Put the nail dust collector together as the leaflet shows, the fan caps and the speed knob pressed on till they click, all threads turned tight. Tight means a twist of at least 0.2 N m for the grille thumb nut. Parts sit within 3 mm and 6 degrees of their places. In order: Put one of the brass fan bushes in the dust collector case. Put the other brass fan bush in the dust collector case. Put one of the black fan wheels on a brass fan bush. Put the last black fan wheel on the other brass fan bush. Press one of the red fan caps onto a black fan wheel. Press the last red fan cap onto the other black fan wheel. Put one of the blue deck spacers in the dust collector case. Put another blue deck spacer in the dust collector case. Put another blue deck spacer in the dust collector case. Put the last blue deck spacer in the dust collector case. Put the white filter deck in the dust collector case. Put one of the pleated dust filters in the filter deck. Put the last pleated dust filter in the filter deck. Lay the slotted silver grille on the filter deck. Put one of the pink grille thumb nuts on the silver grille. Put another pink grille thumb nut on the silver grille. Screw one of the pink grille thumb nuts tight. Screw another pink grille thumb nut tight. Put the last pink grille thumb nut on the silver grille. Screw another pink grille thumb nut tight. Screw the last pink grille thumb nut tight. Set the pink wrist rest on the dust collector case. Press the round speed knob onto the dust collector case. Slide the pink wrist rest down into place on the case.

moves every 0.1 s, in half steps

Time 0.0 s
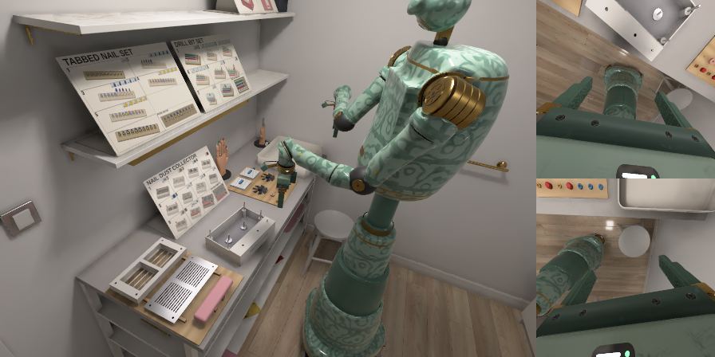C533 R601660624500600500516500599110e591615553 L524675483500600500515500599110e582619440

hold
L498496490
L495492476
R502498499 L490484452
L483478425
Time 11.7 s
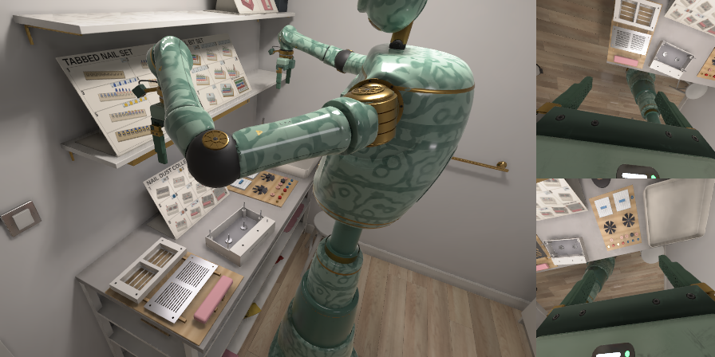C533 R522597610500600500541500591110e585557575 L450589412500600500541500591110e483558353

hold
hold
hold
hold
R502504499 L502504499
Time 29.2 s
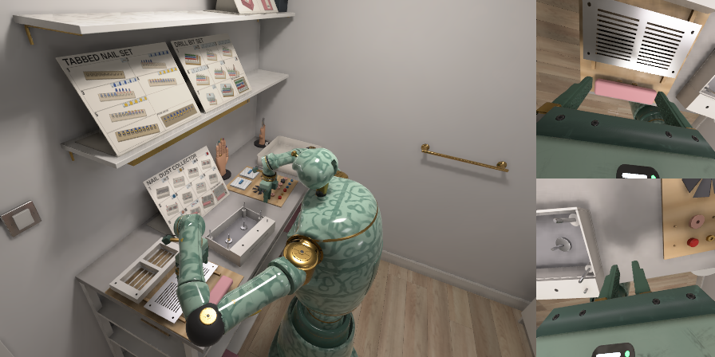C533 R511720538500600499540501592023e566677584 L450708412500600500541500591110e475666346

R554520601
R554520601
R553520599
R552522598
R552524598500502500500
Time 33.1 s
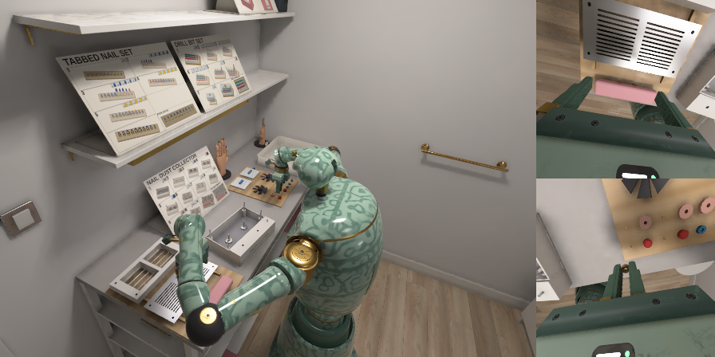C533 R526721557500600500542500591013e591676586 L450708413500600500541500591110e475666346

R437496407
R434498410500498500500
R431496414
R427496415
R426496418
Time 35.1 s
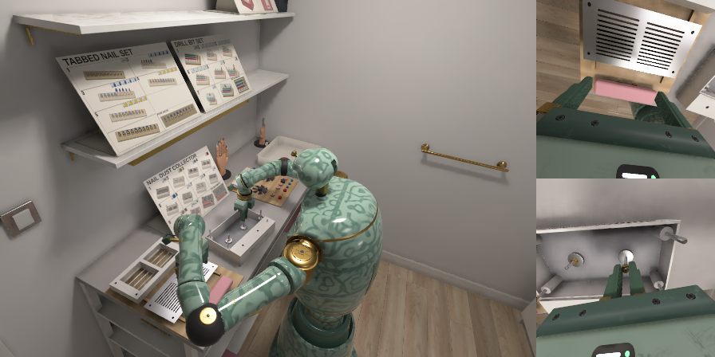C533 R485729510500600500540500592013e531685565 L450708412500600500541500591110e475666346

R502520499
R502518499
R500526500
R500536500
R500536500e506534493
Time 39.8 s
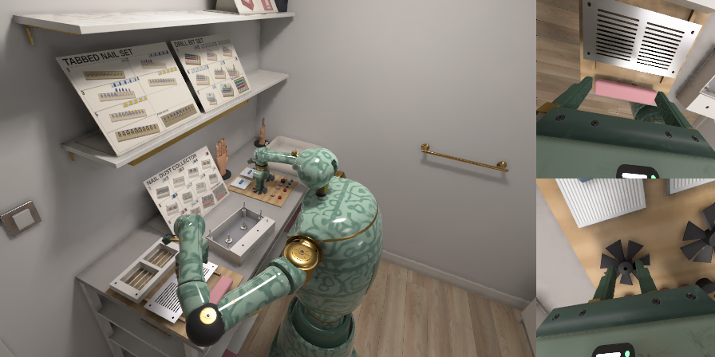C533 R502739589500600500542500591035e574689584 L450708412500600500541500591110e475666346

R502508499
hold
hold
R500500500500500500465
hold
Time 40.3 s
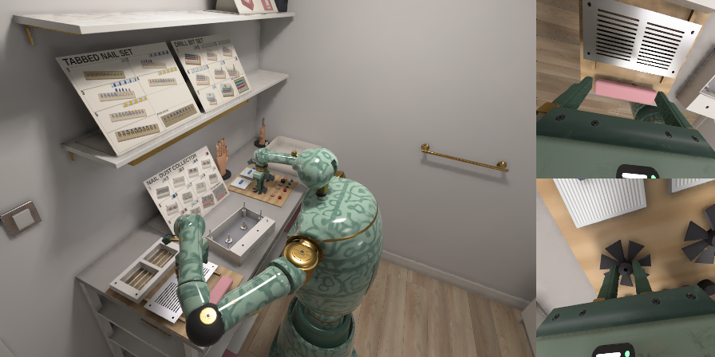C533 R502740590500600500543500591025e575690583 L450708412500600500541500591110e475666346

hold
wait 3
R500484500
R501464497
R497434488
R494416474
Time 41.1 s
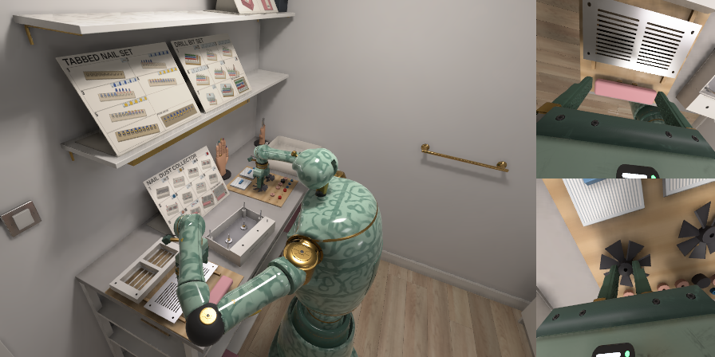C533 R502732589500600500543500591025e574687584 L450708413500600500541500591110e475666346

R486416450
R477432425
R472452408
R469466401
R468478394
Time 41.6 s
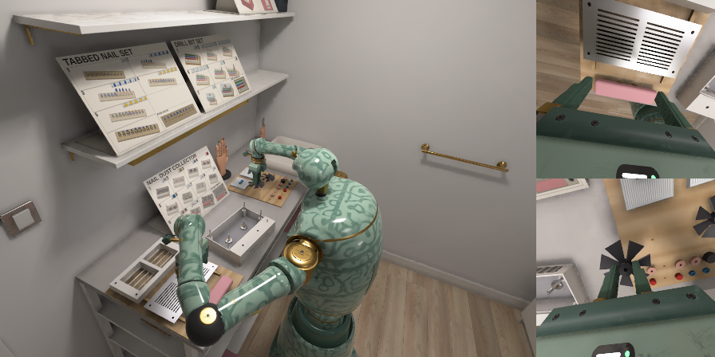C533 R496716569500600501543499591025e565678584 L450708412500600500541500591110e475666346

R468484394
R468488394e435494479
R468490394e431496474
R466492395e429492468
R466490395e427486463
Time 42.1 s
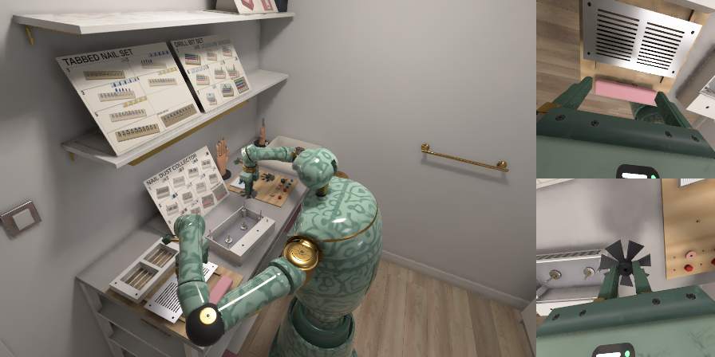C533 R487713541500600501543499590025e547676577 L450708413500600500541500591110e475666346

R468490394498500501500e426486456
R468490394e429486451
R466490395e428486445
R468492394e430486440
R469496396e435490434
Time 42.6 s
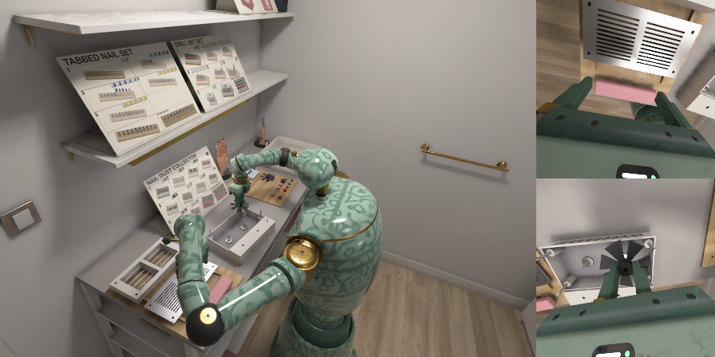C533 R478711513501600500543499590025e528671564 L450708412500600500541500591110e475666346

R466500395e439496428
R468514399e444508425
R471528406e451520427
R479542431
R488550460
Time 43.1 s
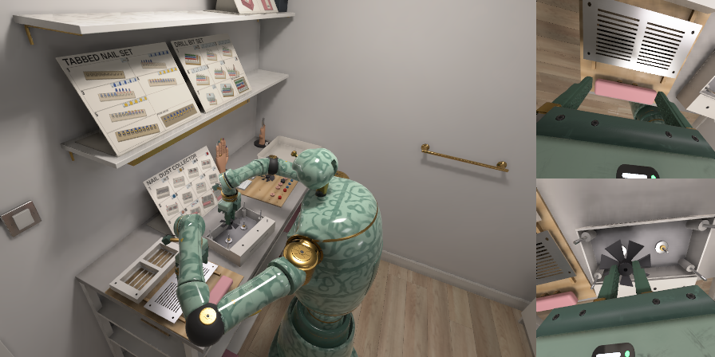C533 R471717488501600501543499590025e514674545 L450709412500600500541500591110e475666346

R494540485
R499524496
hold
R501502502
hold
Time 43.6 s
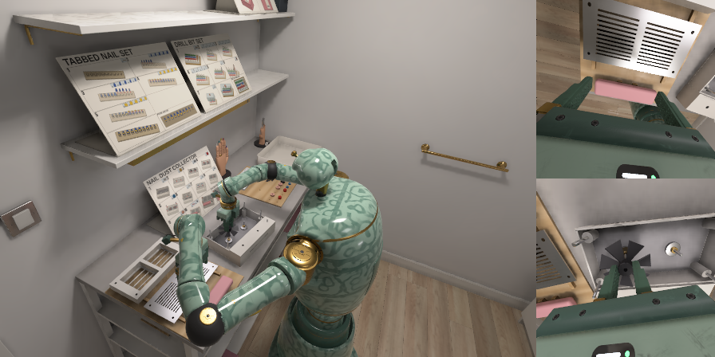C533 R470723486500600500543500590025e514678543 L450708412500600500541500591110e475666346

hold
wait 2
R502508499
R504518499
R503522497
R501520497
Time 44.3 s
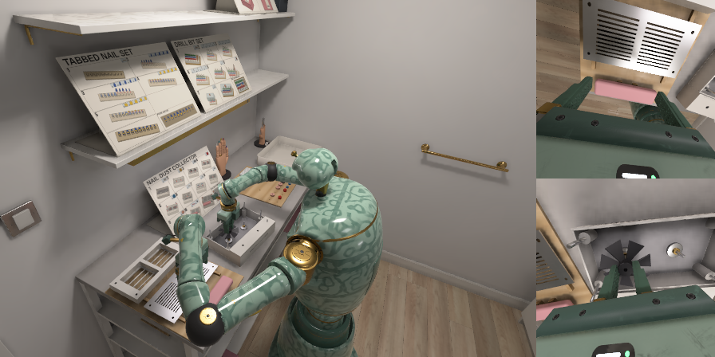C533 R470726486500600500543500590025e514680543 L450708412500600500541500591110e475666346

R502518499
R500516500
R502522499
R502528499e505528496
R502528499
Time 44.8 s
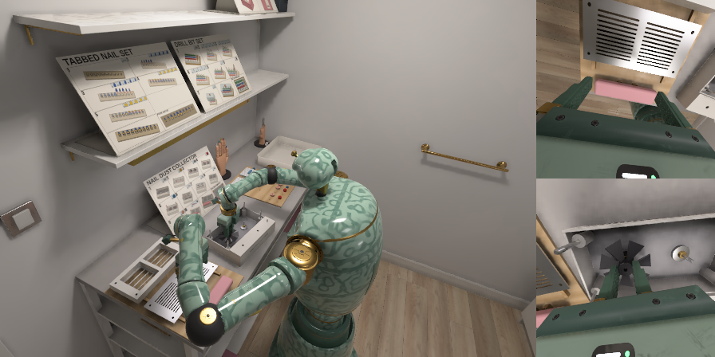C533 R470732486500600500543500590025e515685543 L450708412500600500541500591110e475666346

R502524499
R502516499
hold
hold
hold
R502498499500500500510
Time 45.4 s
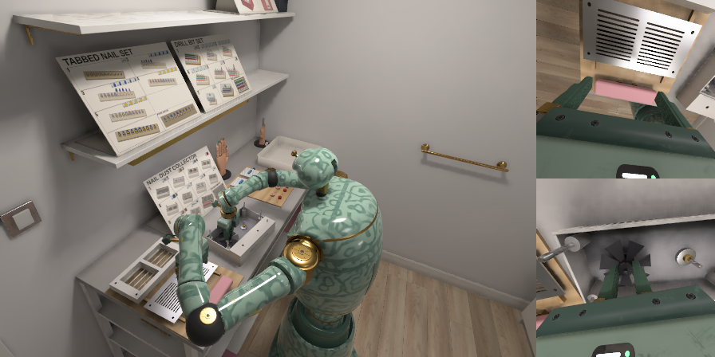C533 R470735486500600500543500590025e515688542 L450708412500600500541500591110e475666346

hold
hold
hold
R500490500
R500472500
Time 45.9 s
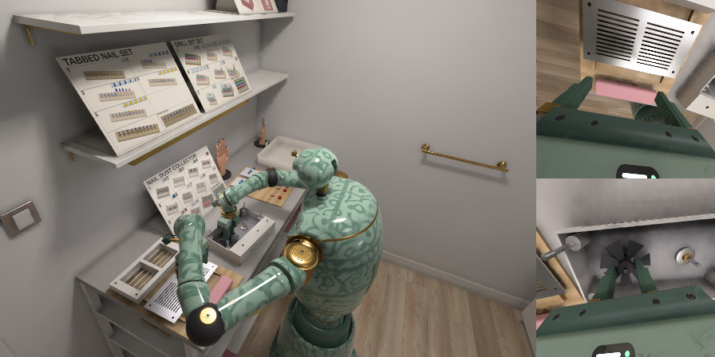C533 R470734486500600500543500590035e515688542 L450708412500600500541500591110e475666346

R503444503
R507416508
R516400519e503428523
R529400536e515430537
R548420554
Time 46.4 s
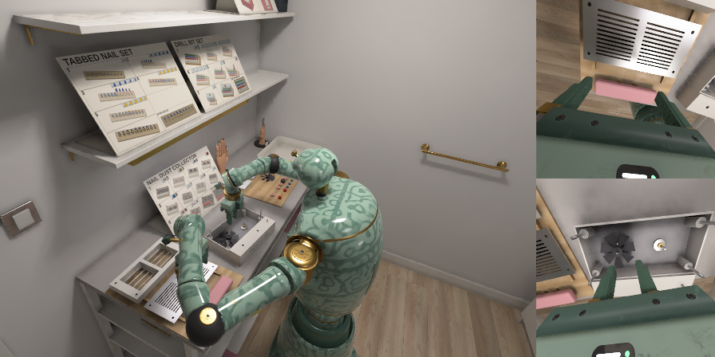C533 R474712491499600500543500590035e516672548 L450708412500600500541500591110e475666346

R563448572
R572474583
R574498589e573504581
R571512592e580520576
R567518596e589524572
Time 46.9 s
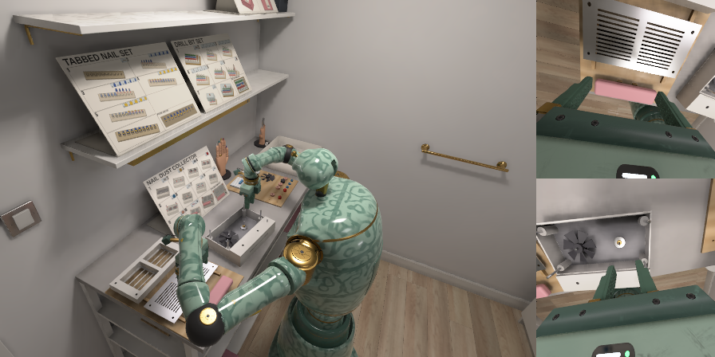C533 R492709514499600500542501591035e533669569 L450708412500600500541500591110e475666346

R559518599
R552520602
R544520605
R538520610e593524534
R530520613e588526525
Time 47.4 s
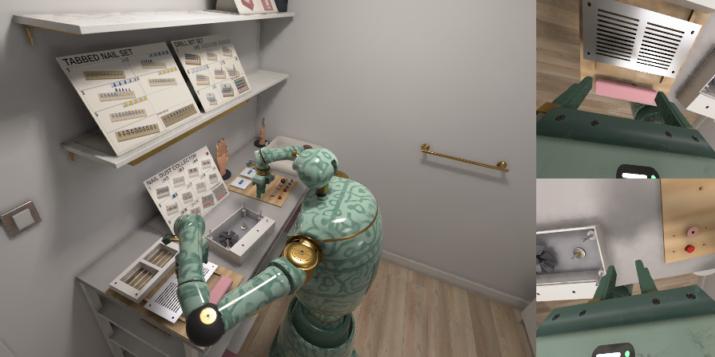C533 R504713541500600499542501591035e559674582 L450708412500600500541500591110e475666346

R524518613
R518518614502498499500
R516518614
R514518615
R514518615
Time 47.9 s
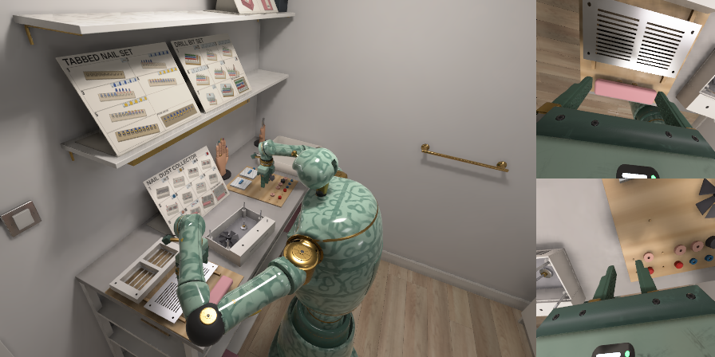C533 R508718568500600499542501591035e577678586 L450708412500600500541500591110e475666346

R512518616
R512518616
R513518613
R513518613
R511520614
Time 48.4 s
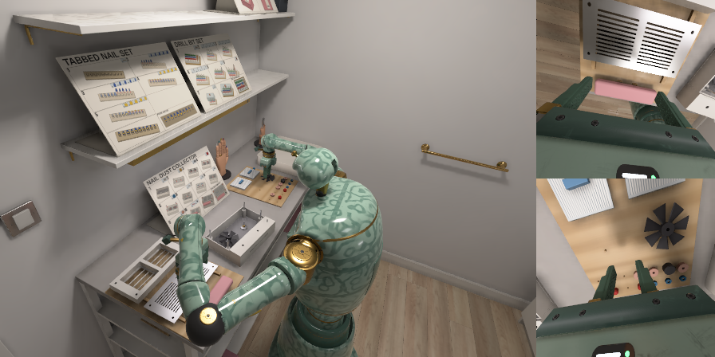C533 R511723601500600499542501591035e581679586 L450708413500600500541500591110e475666346

R511524614
R511530603
R509534582
R507532555
R503524525
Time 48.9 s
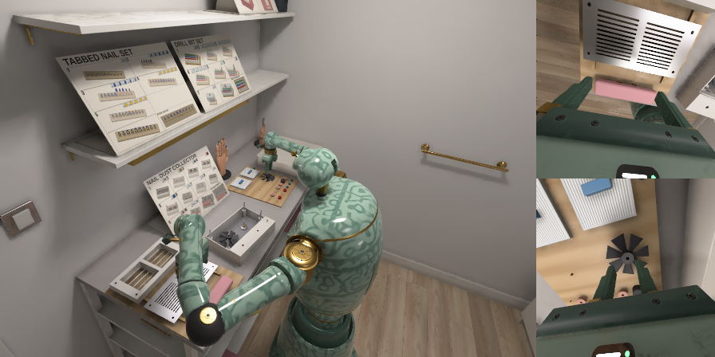C533 R514731623500600499542501591035e575683585 L450708413500600500541500591110e475666346

R500514506
hold
hold
hold
R500510500
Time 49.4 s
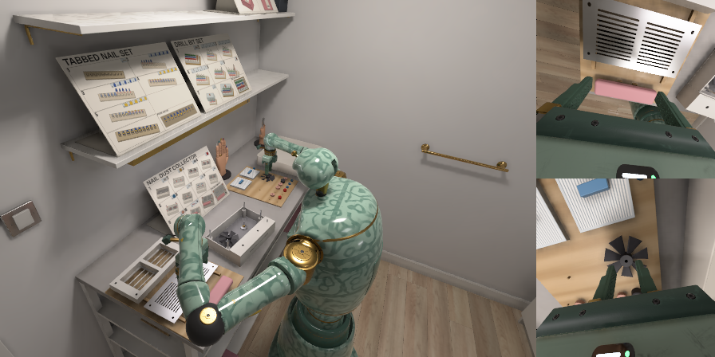C533 R513732623500600500542500591035e575684585 L450708413500600500541500591110e475666346

R501522502
R501528502
R501526502
R501522502
R500516500
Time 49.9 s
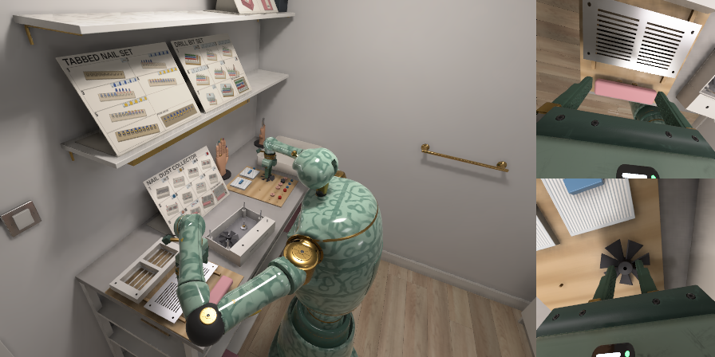C533 R513739623500600500542500591035e574686584 L450708413500600500541500591110e475666346

R499508498
hold
hold
R500500500500500500465
hold
hold
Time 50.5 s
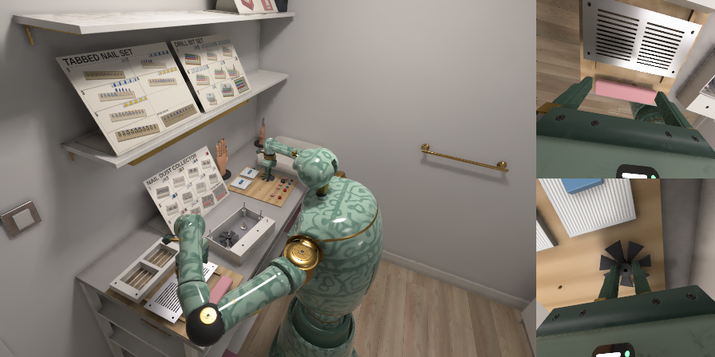C533 R513740623500600500542500591023e574687584 L450708413500600500541500591110e475666346

hold
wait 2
R502482499
R502464495
R499450466
R497448432
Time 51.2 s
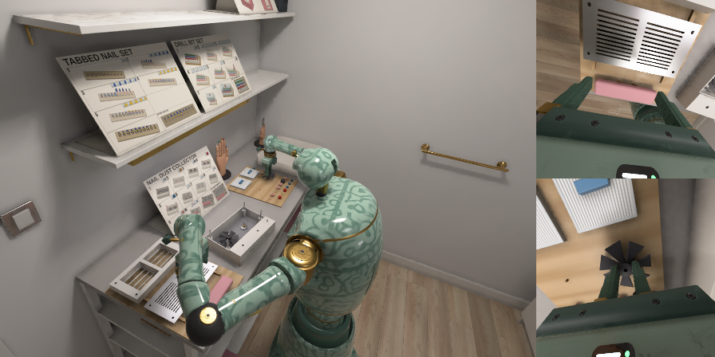C533 R513734621500600500542500591023e576684585 L450708413500600500541500591110e475666346

R495456407
R494468395
R494476388
R494478388
R491480387
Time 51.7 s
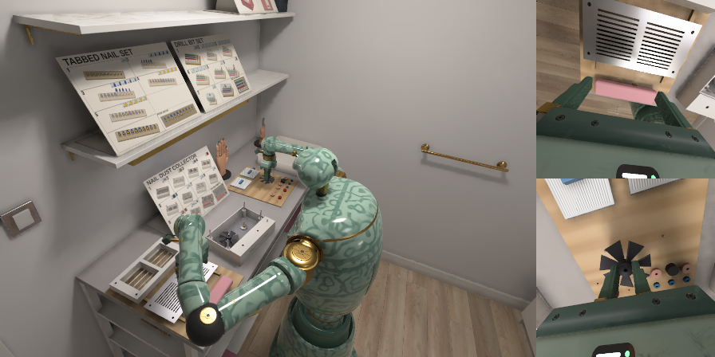C533 R511726597500600501542499591023e583680586 L450708413500600500541500591110e475666346

R489480386
R483480388
R479478388
R475478389
R472478388e434498492
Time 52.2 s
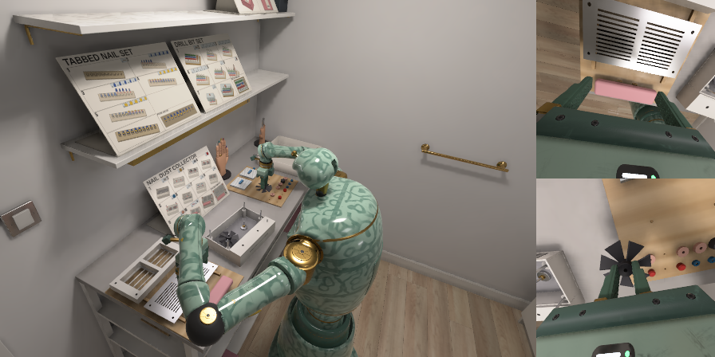C533 R506720565500600501542499591023e575679585 L450708413500600500541500591110e475666346

R468478392e424498487
R465480396
R462480395
R460478395
R458480396
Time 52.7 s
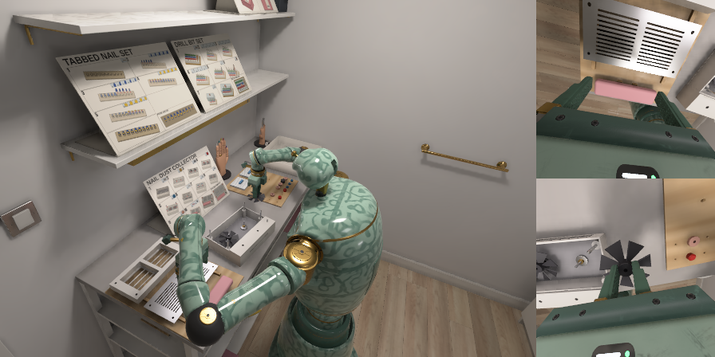C533 R497714537500600501542499591023e552675580 L450708413500600500541500591110e475666346

R457488399e410488454
R456500397e412500447
R461514403e424510444
R470534426
R482546455
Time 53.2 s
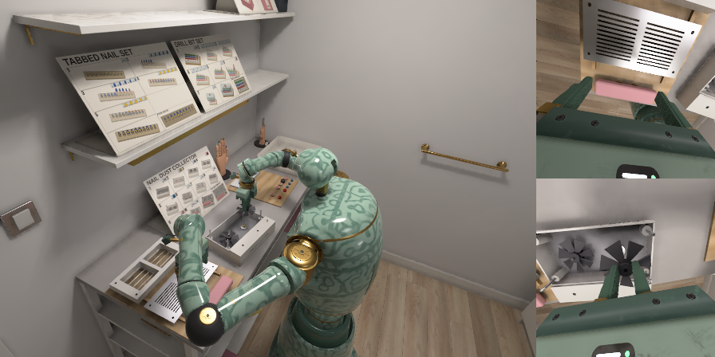C533 R487715513501600501542499591023e532675567 L450708412500600500541500591110e475666346

R493540481
R499524496
hold
R502502499
R500500500
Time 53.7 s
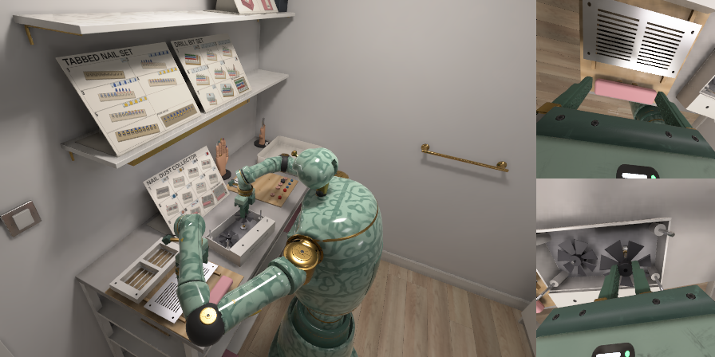C533 R485722509500600500542500591023e530680565 L450708412500600500541500591110e475666346

hold
hold
hold
R502510499
R502520499
R502524499
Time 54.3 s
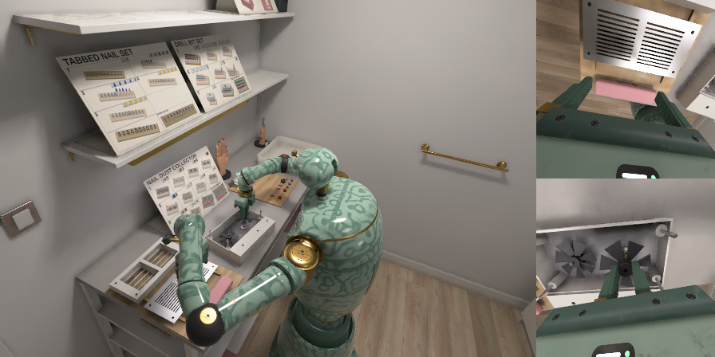C533 R485725509500600500542500591023e531681565 L450708412500600500541500591110e475666346

R500522500
R500518500
R502516499e501520497
R502520499
R502528499
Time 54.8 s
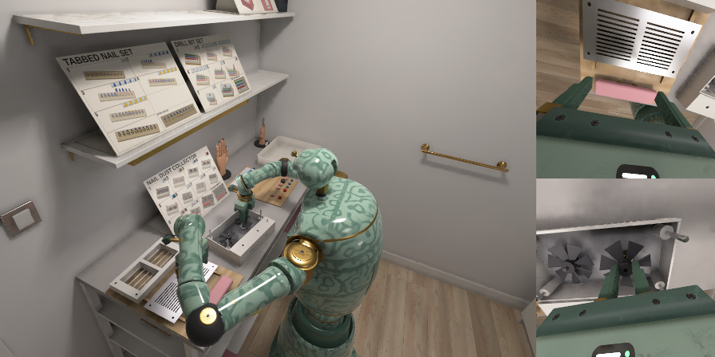C533 R485730510500600500542500591023e531686564 L450708412500600500541500591110e475666346

R502528499
R502526499
R502516499
hold
hold
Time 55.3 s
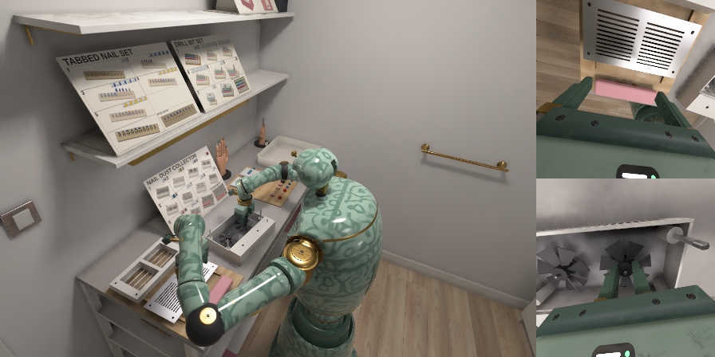C533 R485736509500600500542500591023e532690564 L450708413500600500541500591110e475666346

hold
R502498499500500500512
hold
hold
hold
R500490500
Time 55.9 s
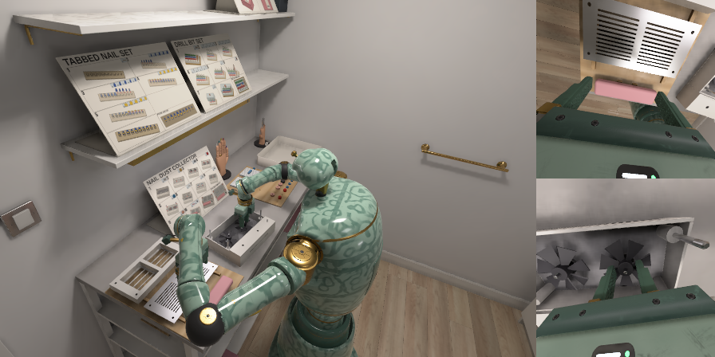C533 R485735509500600500542500591035e532690564 L450708412500600500541500591110e475666346

R500476500
R503450501
R507422501e492444507
R523414504e502436514
R546422507e519438525
